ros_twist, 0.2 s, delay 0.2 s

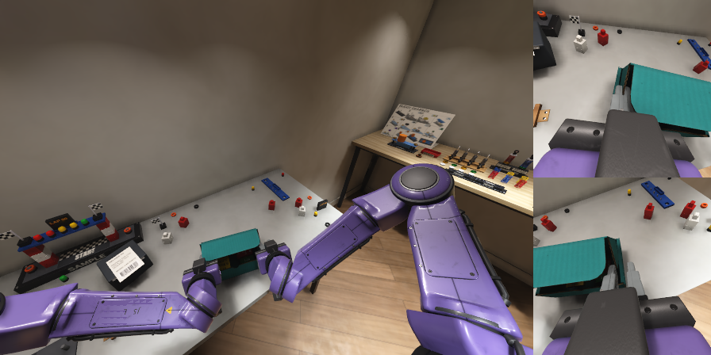R 477 -130 132, 81 0 -58, 3 -100 4, 20. L 502 76 114, 87 3 -50, 5 -100 3, 2. Base. Camera 134 -25 682, 77 -24 -58, -30 -95 0

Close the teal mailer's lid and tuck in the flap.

right_twist: {linear: {x: 0.017, y: 0.001, z: 0.105}, angular: {x: -0.56, y: 0.93, z: 0.99}}
right_gripper: {position: 0.020}
left_twist: {linear: {x: 0.002, y: 0.001, z: 0.000}, angular: {x: 0.00, y: 0.00, z: 0.00}}
left_gripper: {position: 0.000}
cmd_vel: {linear: {x: 0.000, y: 0.000}, angular: {z: 0.00}}
